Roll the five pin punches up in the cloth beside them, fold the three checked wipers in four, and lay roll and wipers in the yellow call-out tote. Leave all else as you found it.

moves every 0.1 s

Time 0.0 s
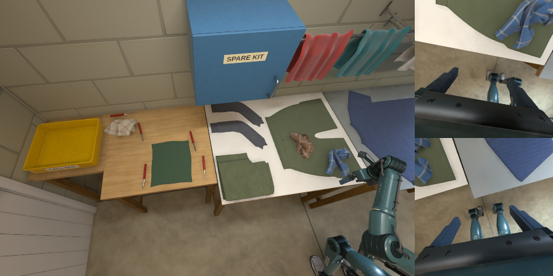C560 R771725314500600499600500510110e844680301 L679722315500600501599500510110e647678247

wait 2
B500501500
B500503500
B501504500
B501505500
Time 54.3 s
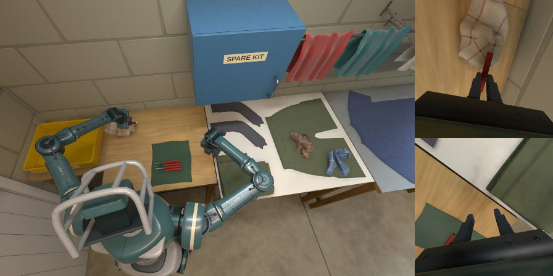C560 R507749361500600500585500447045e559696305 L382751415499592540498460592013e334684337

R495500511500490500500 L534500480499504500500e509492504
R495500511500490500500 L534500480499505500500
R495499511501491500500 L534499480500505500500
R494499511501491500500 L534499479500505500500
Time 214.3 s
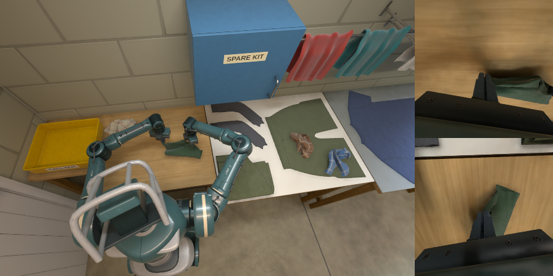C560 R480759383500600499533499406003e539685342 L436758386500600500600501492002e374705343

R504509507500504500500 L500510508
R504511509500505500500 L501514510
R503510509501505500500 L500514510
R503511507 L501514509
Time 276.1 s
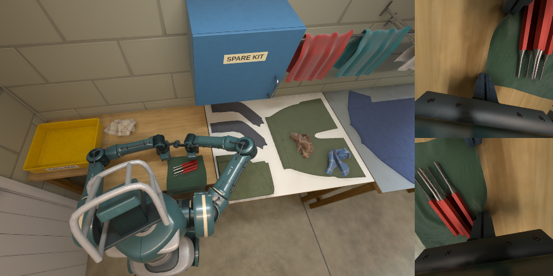C560 R478771365495600498487501599002e544685339 L445771364510599501512500401002e368718340

R484500513 L484500513
R482500514 L482500513
R483500513 L483500513
R482500514 L483499514
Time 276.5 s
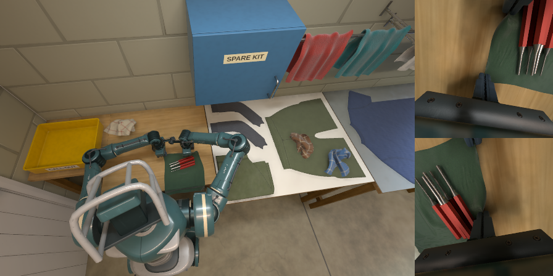C560 R470771371496600498487501599002e537686344 L438771370511599501512500401002e363718338

R482500514 L483500514
R483500513 L483500513
R485500513 L484500513e492494498
R485500514501500501500 L485500514e493495498
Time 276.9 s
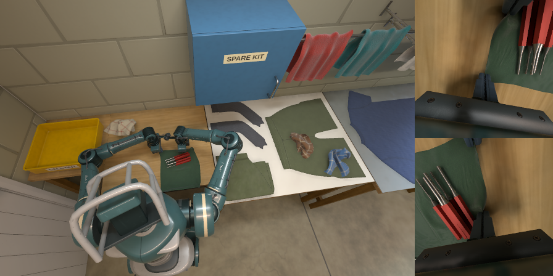C560 R463771377495600499487501599002e529687347 L430771376510599502512500401002e360716337

R485500514 L485500514
R485500514 L485500513
R485500514 L485500514
R487500517 L487500517
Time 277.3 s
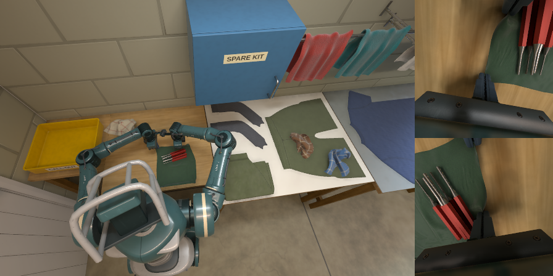C560 R457771383495600499487500599002e522689350 L424771383510599502512500401002e358716337

R489501520 L489500521
R491501522 L491500522
R491500522 L492500521500500500500
R493500521 L494500521
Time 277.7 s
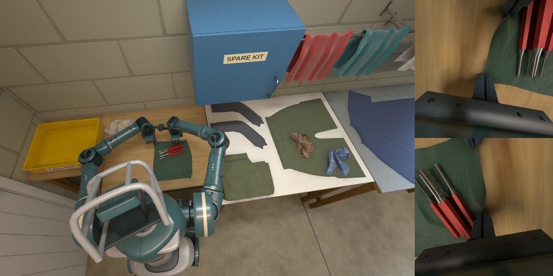C560 R453772391495600499487500599002e515692352 L420771391510599501512500401002e360715338

R497500521 L497500520
R499500520 L498499520
R498500519 L498499519
R498501517 L499500516
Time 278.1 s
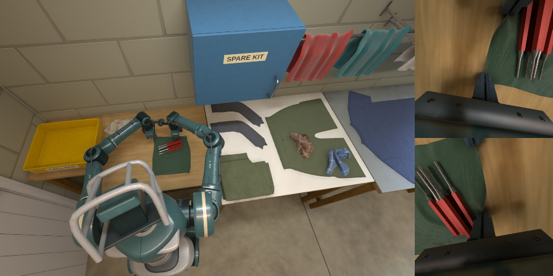C560 R452772401495600499487500599002e509695353 L419771401510599501512500401002e366715340

R499501513 L499500512
R500500507 L499500507
hold
hold
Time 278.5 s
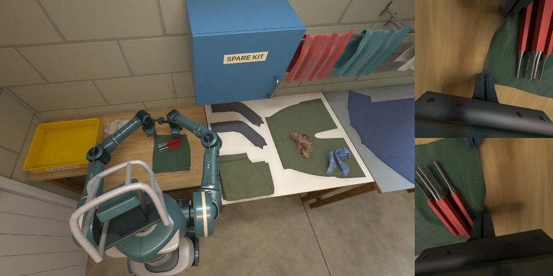C560 R451772403495600499487500599002e507697353 L419771403510599502512501401002e369714341

hold
hold
R500498499499500500500 L500497498499500500500
R500496499498500500500 L501493496498500500500
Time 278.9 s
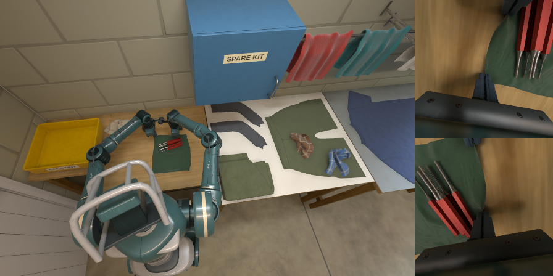C560 R452771403495600498487501599002e507697353 L419770403510600501512500401002e369714341

R500495498498500500500 L501491495497500500500
R500495497497500499500 L501492494497500499500
R500495496497500499500 L501493493497500499500
R500496494497500500500 L501494491497500500500
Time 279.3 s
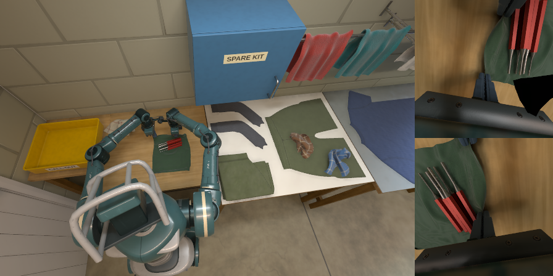C560 R452769402495600494487505599002e506696353 L419767400511599497512495401002e369713341

R501496493496500500500 L501494489496500500500e497495500
R501496493496500500500 L500493490496500500500
R500494492496500499500 L500492490496500499500
R501492491495500499500 L501492490495500499500
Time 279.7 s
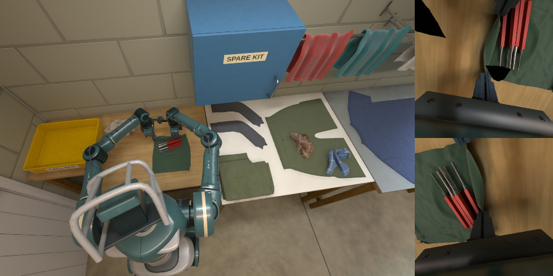C560 R452767398496599489487511599002e506695353 L419764395511599491513489401002e367711341

R501490490495500500500 L501491490495500500500
R502490490495500500500 L502491490495500500500
R501491490495500499500 L501491490495500499500
R500491490495500499500 L501491490495500499500
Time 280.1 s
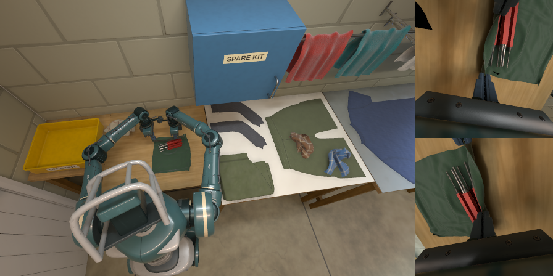C560 R452763394497598481488518598002e507694353 L420760391512598484512482402002e367710341

R501490490495500499500 L501490490495500500500
R502490491495500500500 L501490491496500500500
R501491491495500500500 L501491491496500500500
R501491491496500499500 L501492491495500499500
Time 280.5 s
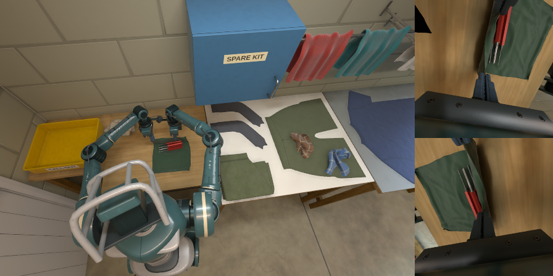C560 R453759390497597475488525596002e508692353 L420756387512597478513476404002e366709341

R500494494497500500500 L501495494
L500498498
hold
hold
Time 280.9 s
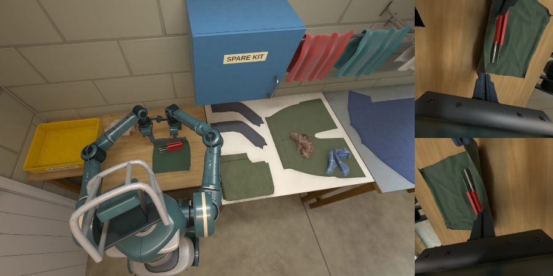C560 R453757389497596473488527596002e508692353 L420755386513596476512474404002e366709341

hold
hold
R501498497506500500500 L500499498506500501500
R501496494513500501500 L500497496512500502500
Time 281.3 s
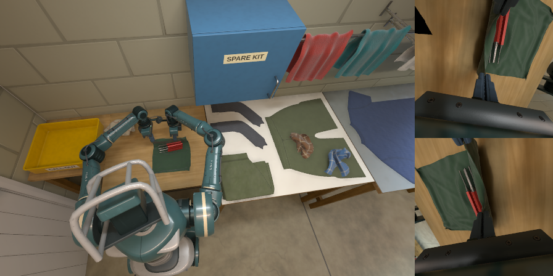C560 R453758389497597476488523596002e510691353 L420755386512597479512477403002e365709340

R501493493515500502500e523479493 L500495494515500502500
R500494494515500502500 L501496494515500501500
R500498492516500501500 L501500492516500501500e479497491
R501502490517500502500 L501504489517500502500e479497490
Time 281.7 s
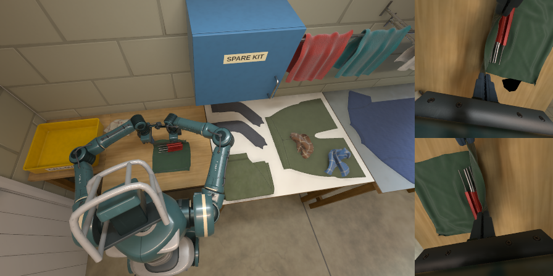C560 R453756385495600503487496599002e519682349 L421754382510599506513504401002e355708337

R501504489518500502500 L501504488518500502500
R501505489518500502500 L501505487518500502500
R500506489516499502500 L500508488517500502500
R500508490514499502500e519530502 L500512490515500502500
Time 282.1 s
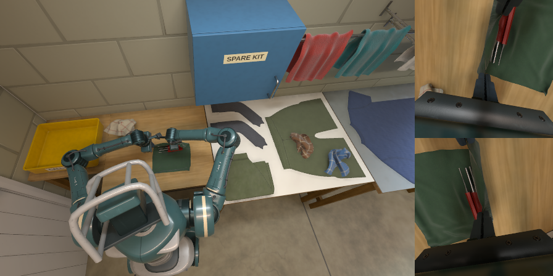C560 R453758380492595529487471595002e524677346 L421756377507595532512531406002e347708332

R497509492512498502500e525573508 L501511493512500501500
R501506498510500501500e523589504 L502508495509500501500e498503498
R505503501509503501500e513566497 L500506495508500501500
R505505499508503501500e507541495 L499507494508500501500
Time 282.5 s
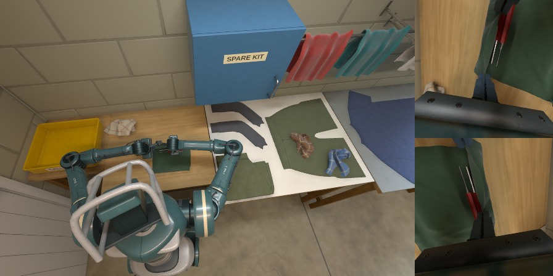C560 R454761378490590542488457589002e533707347 L421760374506589545512544411002e345710331

R502506498508500500500e504529495 L501509495508500500500
R502508498508500500500e502531494 L501512496508500500500
R501508498508501501500e502530493 L501514496508500501500
R501508498508500501500e501527492 L501514495508500501500
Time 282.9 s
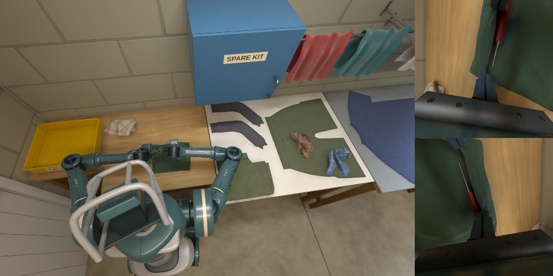C560 R454764377489584553489446584002e535720344 L422766372505583555511555417002e344714330

R501506499506500500500e500516495 L500510496506500501500
Re500506498
hold
R500500499
hold
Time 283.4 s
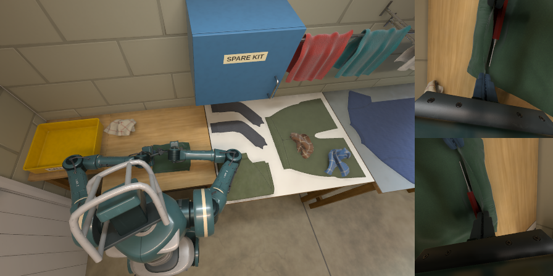C560 R454765377490582556489443581002e535724343 L422767371505581558511558419002e344716329

R500501498 L500500499
R500501496500499499500 L500501497
R500502494500498499500 L501501496
R500502494501498499510 L500501496500500500510
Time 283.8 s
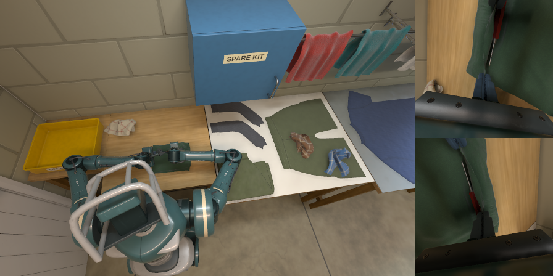C560 R454766376490582556487443581002e535724343 L422768370505581558511558419002e344716329

R501501496501498499509 L500501497
hold
hold
R500500500500500500511 L500500500500500500512
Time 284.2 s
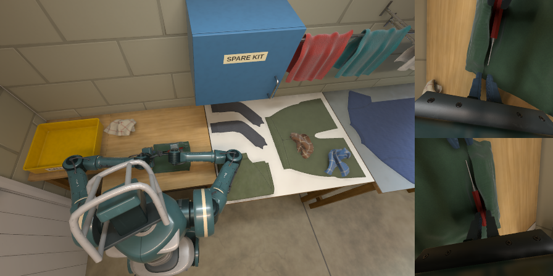C560 R454766374489582556485443581011e535725343 L422768369505581558511558419012e344716329

hold
hold
hold
hold
R501495496497499499500 L501495495497500500500
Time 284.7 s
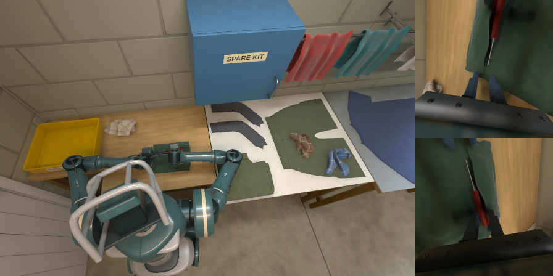C560 R454766374489582556485443581022e535725343 L422768369505581558511558419024e344716329

R502488491493497498500 L501488489494500499500
R503484487490496497503 L501483486493500499503
R503484486490496496504 L500484486492500500504
R508490483489497496500 L500489483489500500500
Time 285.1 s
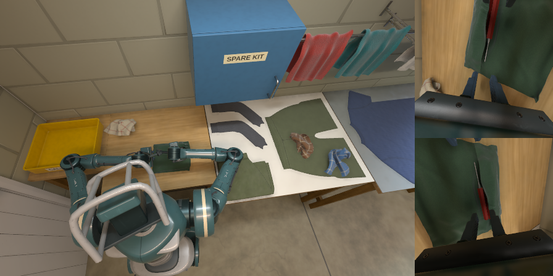C560 R455760369490589545479454586026e535720344 L422762364505587550511549413028e344713329

R514498478487499497503 L502496478486499501500
R518503475486500497500 L502501475484499502500
R520504474485500496500 L503502474484499502504
R519504474485500496500e513498494 L502502474484499502500
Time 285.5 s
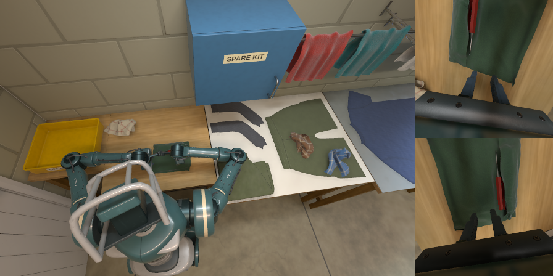C560 R461760360494596528476471593029e540720342 L423761355504595532511531406031e346712331

R519504474485500497505e513497493 L502502474483499502500
R520503474485500497500 L502501474483499501500
R519503475486500496500 L503500475484499501500
R513502482490500497500 L502500482489500501500
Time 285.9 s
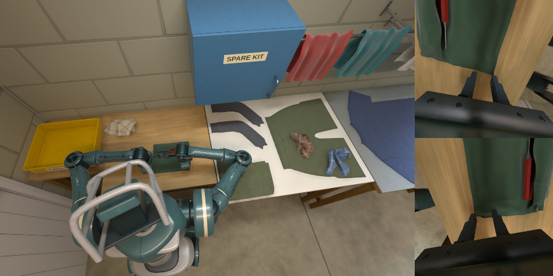C560 R471761347499600503475496597034e545719338 L424761342501600504513504401032e348713332

L501500493495500501503
R501500499
hold
hold
hold
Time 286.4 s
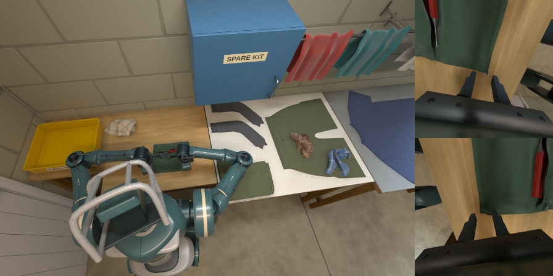C560 R472761345500600500476500597034e546719338 L424761340500600500513500401035e349713333

R502516499500502500500 L503516500500501500500
R504530498500503500500 L506530500500502500500
R503525499 L505525500
R501512500500501500500 L502512500
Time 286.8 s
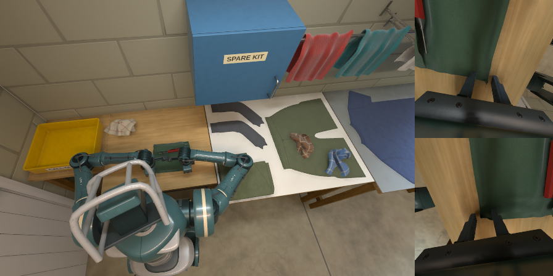C560 R473770345500600499478501598034e547723336 L426770340499600500511500401035e351718333

R500506500 L500507500
R500505500 L500506500
R500503500 L500503500
R500501500500500500495 L500501500500500500494
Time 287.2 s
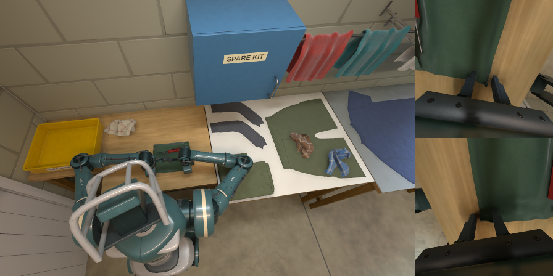C560 R473772345500600499479501598034e547724335 L426772340499600500511500401035e351719333

R500500501 L500501501
R499500502500500500490 L500501502500500500489
R499500502 L499501502
R500500502500500500495 L499501502500500500495
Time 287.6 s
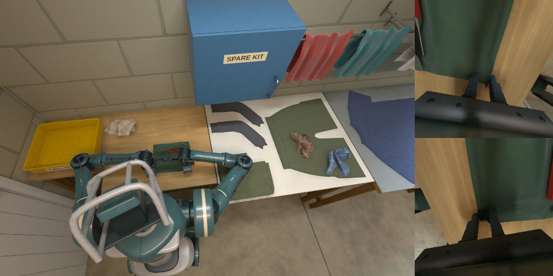C560 R473772345500600499479501598024e547724335 L426772341500600500511500401024e351719333

R500500503 L500501502
R499500503500500500495 L500501502499500500495
R499500503 L500501503
R500501502500500500496 L499501502500500500496
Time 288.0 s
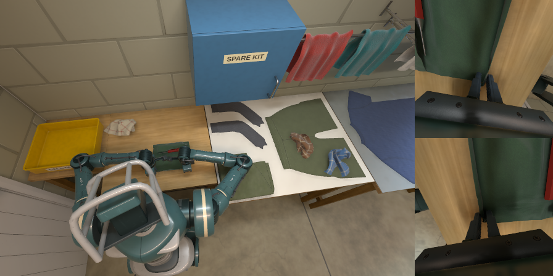C560 R473772347500600499479501598014e547724336 L426772342500600500511500401014e351719333

R500501502 L499501502
R499500502500500500497 L500501502500500500497
R499500503 L500501503
R500501502500500500503 L500501502
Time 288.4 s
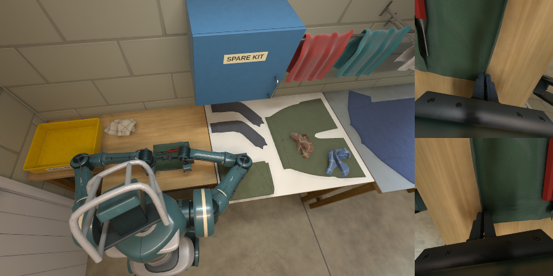C560 R473772348500600500479501598004e547724336 L426772343500600500511500401003e351719333

R500501501
hold
R500500501500500500495 L499501501500500500495
hold
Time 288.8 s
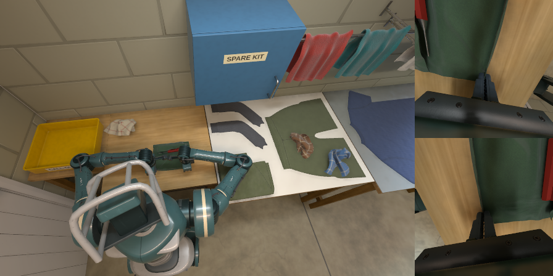C560 R473772348500600500479500598003e547724336 L425772343500600500511500401002e351718333

hold
R500501500
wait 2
R500493502500501500500 L500494502
R501486504500502500500 L500487504
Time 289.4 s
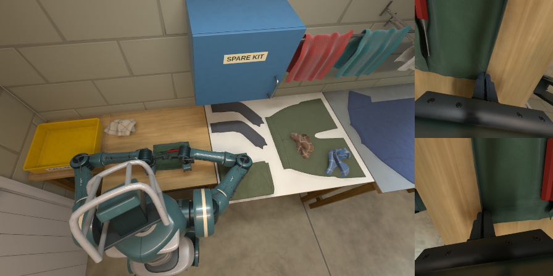C560 R473771348500600500479500598003e547724336 L425771343500600500511500401002e351718333

R501483505500502500500 L500483505
R501483506499502500500 L500483505
R500480511498502499500 L499480510498500500500e500486503
R499478515497501499500 L498478516497500500500
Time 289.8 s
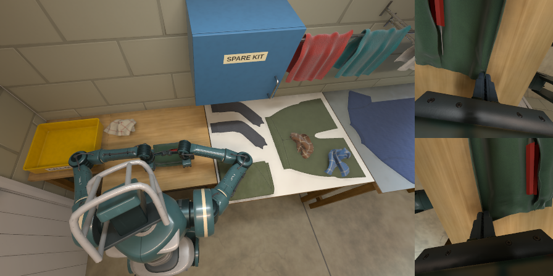C560 R473763351500600498482502598003e546720338 L425763346500600499511499401002e351713334

R498477518497500500500 L498477518496500500500
R498478519497500500500e492479509 L498477519496500500500
R498481522496500499500e494473509 L498480522496500500500
R498484526496500499500e491473509 L497484525496500499500
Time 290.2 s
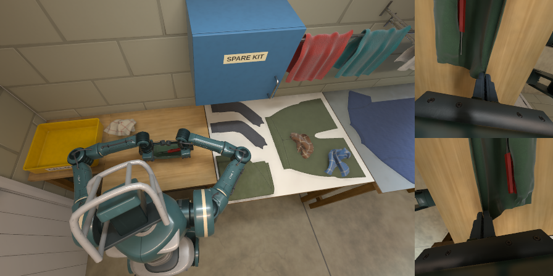C560 R472753360501600493482507598003e542712342 L425753355500600493511493401002e353708336

R497486527496500500500e487481509 L497486527496500499500
R497487528495500500500e486481509 L497486528495500500500
R496491536492500499500e478481512 L497490536493500499500e517485509
R495495544491500499500e468482514 L496495544490500499500e524485510
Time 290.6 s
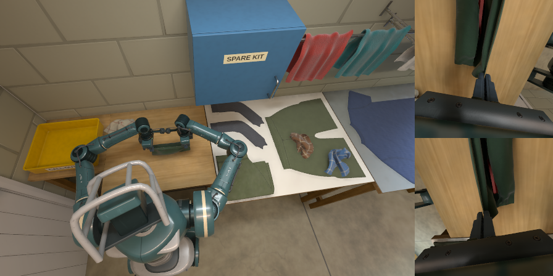C560 R471748374501599484482516597003e535703346 L423748369501599484511484402002e359704338

R496503539492500499500e471489511 L496502540492500499500e526494510
R498509529495500499500 L497509528495500499500e521502508
R498511522496500499500 L498511522496500500500e520503506
R498513521496500499500 L498512522496500500500
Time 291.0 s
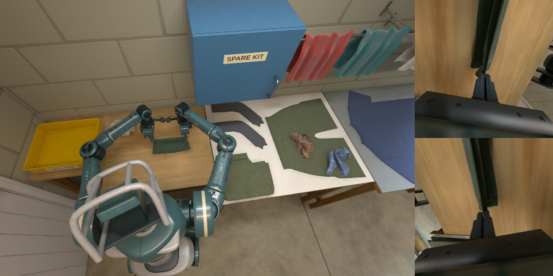C560 R470750388502597474483526595003e523701351 L422750383502597474510474404002e369703342

R498516518496500500500 L499515518496500500500
R498518513497500500500 L499518514497500500500
R499519512497500499500 L499519512497500500500
R499519511497500499500 L499519512497500499500
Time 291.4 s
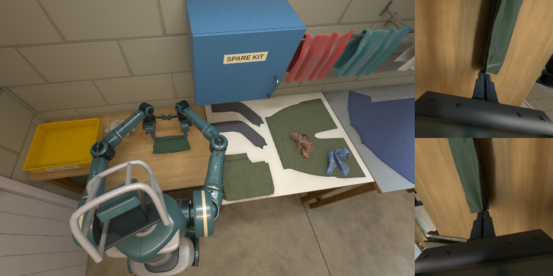C560 R469758395503595469483531593003e514705353 L421758390502595469510469406002e379706343

R499519507498500500500 L499519508
R499520504499500500500 L500520504499500500500
R500519502499500500500 L500519502499500500500
R500518502 L500518502
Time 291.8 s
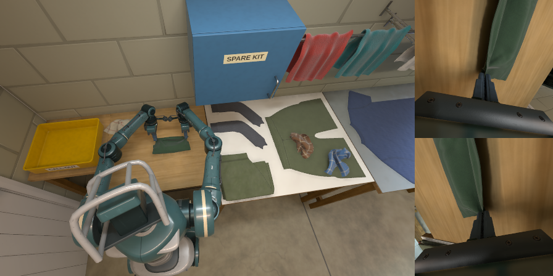C560 R469766397503594466483534592003e509709353 L421766392503594467510466406002e385710344

R500511501 L500511501
R500504500
hold
hold
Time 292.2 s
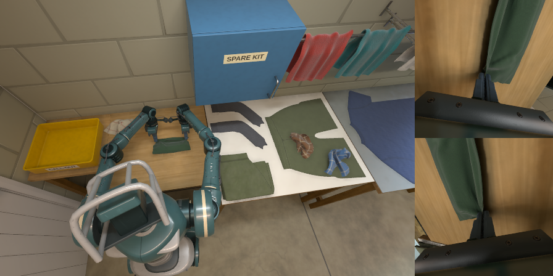C560 R469769397503594466483534592003e508710353 L421769392503594467510467406002e386711343

R502500501 L498501500499500500500
R504501501499500500510 L496501500499500500510
R503501501499500500509 L497501500500500500509
hold
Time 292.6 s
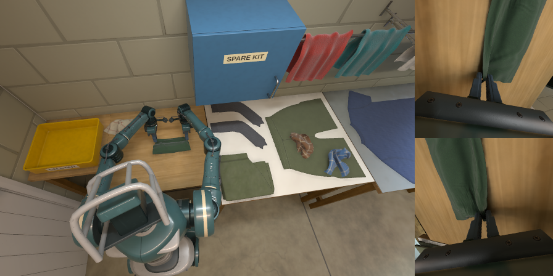C560 R470769398503594465483535592011e508710353 L420769392503594466510466406011e386711343

hold
hold
hold
hold
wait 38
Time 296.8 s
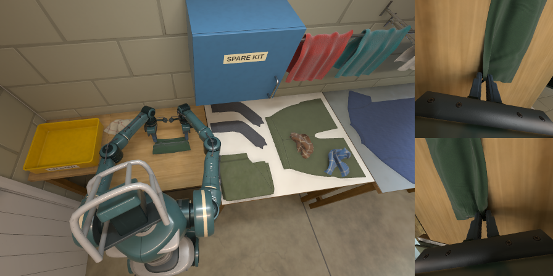C560 R470769398503594465483535592012e508710353 L420769392503594466510466406011e385711343

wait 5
R500500500500500500511 L500500500500500500511
hold
hold
hold
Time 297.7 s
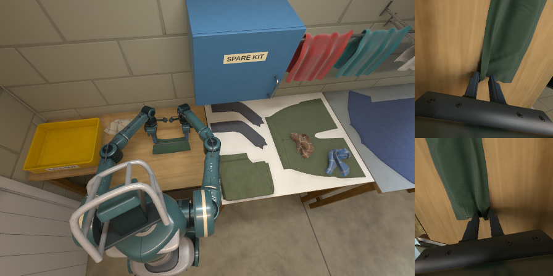C560 R470769398503594465483535592023e508710353 L420769392503594466510466406022e385711343

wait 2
R500500501501500500500 L500500501
R500500504503500500500 L499500504503500500500
R500499507506500500504 L499499507505500501504
R500499509507500501500 L498499509507500501500
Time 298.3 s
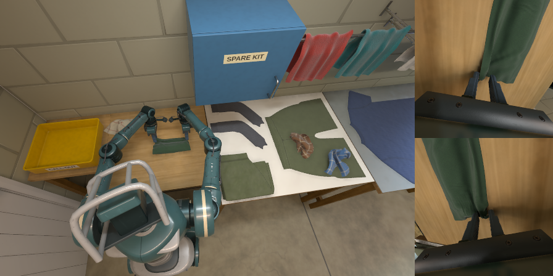C560 R470769399503595470482530594027e509710353 L420769394502595470510470405026e385711343

R500497509507500501504 L499497509507500501504
R498489507510500501500 L497486508510499501500e481489500
R497479503512500501500 L495474505512500501500e471483498
R495473492512500501500 L490468498512500501500e463481495
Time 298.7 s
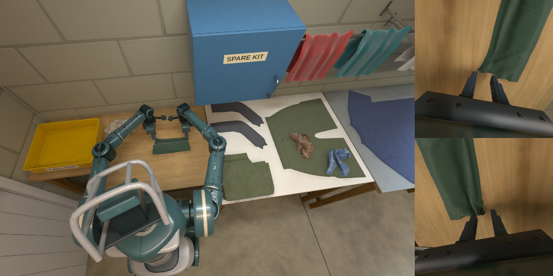C560 R469764402502599484482516597031e515706353 L418763397501599484511484402030e377707343

R492474481510500501504 L487469492510500501504
R491474476509500501500 L485470489509500501500
R491475478508500501500 L486471489508500501500
R494486486505500501500 L491483493505500500500
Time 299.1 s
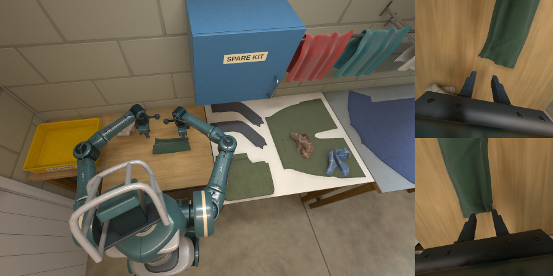C560 R465753393501600499482502598035e526700350 L413750393500600499511499401034e361700339

L497494498
R500501500
hold
hold
